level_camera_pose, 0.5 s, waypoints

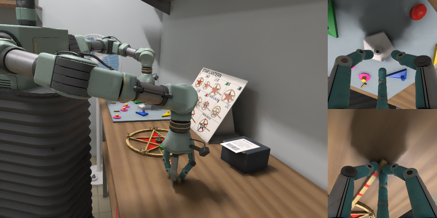R 61 402 664, 0 100 0, -96 0 -28, 7, tips 0 -17 146, 6 6 143, -6 6 143. L -81 349 1372, 0 100 -1, 99 0 -11, 40, tips 0 28 147, 25 -14 147, -24 -14 146. Base. Camera 418, 2 28 96, 100 -6 0
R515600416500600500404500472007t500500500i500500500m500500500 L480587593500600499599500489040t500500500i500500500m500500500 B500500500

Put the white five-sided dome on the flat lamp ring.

R515601416500600500404500472000t501513494i494488493m504495497 L479588596500600500600500490039
